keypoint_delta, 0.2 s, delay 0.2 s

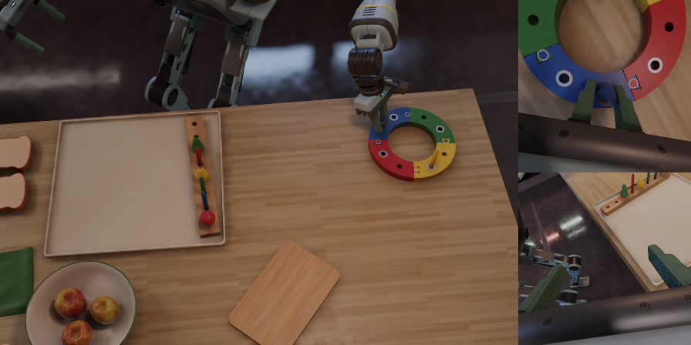R -572 1220 1212, 79 56 -25, -29 -2 -96, 110. L 295 1419 1052, 30 93 -24, -63 0 -77, 25. Base. Camera 1464, -2 84 54, 100 2 0

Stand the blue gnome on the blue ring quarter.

L500509500505499506495499494 B500500500
